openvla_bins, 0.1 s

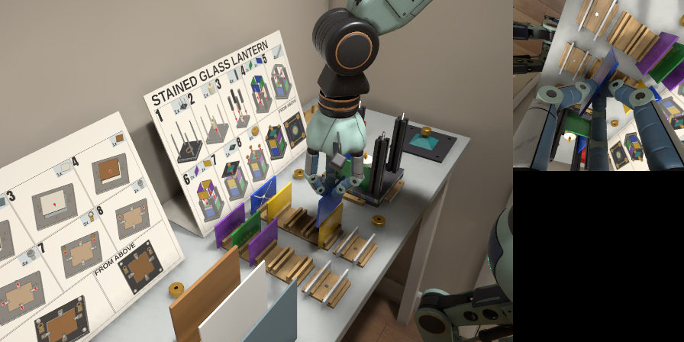R 124 30 733, 3 81 58, -80 -33 50, 1, tips 0 -10 146, 5 4 146, -6 5 145. Base. Camera 1396, -3 -81 -58

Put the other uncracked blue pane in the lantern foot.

141 116 131 128 128 128 0 128 128 128 128 128 128 128 128 128 128 128 128
